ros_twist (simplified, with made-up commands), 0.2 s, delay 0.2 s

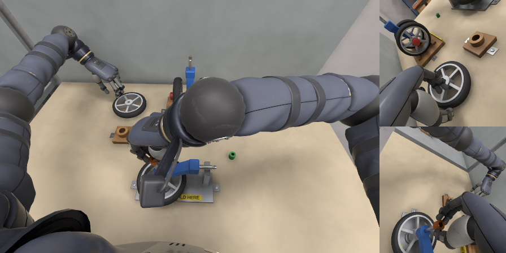R 269 128 193, 1 2 -100, 24 97 2, 14, tips 15 33 124, 24 62 125, 6 61 125, -10 42 58, -22 41 53. L 566 435 67, 1 0 -100, 7 100 0, 36, tips 15 -21 124, 24 -72 126, 7 -73 126, -10 -40 66, -21 -39 60. Base. Camera 123 16 527, 59 13 -80, 21 -98 0

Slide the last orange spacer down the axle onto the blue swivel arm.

right_twist: {linear: {x: 0.003, y: 0.001, z: -0.022}, angular: {x: 0.00, y: 0.00, z: 0.00}}
right_gripper: {position: 0.000}
right_thumb: {thumb_x: 0.000, thumb_y: 0.000, thumb_z: 0.000}
right_index: {index_x: 0.000, index_y: 0.000, index_z: 0.000}
right_middle: {middle_x: 0.000, middle_y: 0.000, middle_z: 0.000}
right_ring: {ring_x: 0.000, ring_y: 0.000, ring_z: 0.000}
right_little: {little_x: 0.000, little_y: 0.000, little_z: 0.000}
left_twist: {linear: {x: 0.000, y: 0.000, z: 0.000}, angular: {x: 0.00, y: 0.00, z: 0.00}}
left_gripper: {position: 0.037}
left_thumb: {thumb_x: 0.000, thumb_y: 0.000, thumb_z: 0.000}
left_index: {index_x: 0.000, index_y: 0.000, index_z: 0.000}
left_middle: {middle_x: 0.000, middle_y: 0.000, middle_z: 0.000}
left_ring: {ring_x: 0.000, ring_y: 0.000, ring_z: 0.000}
left_little: {little_x: 0.000, little_y: 0.000, little_z: 0.000}
cmd_vel: {linear: {x: 0.000, y: 0.000}, angular: {z: 0.00}}
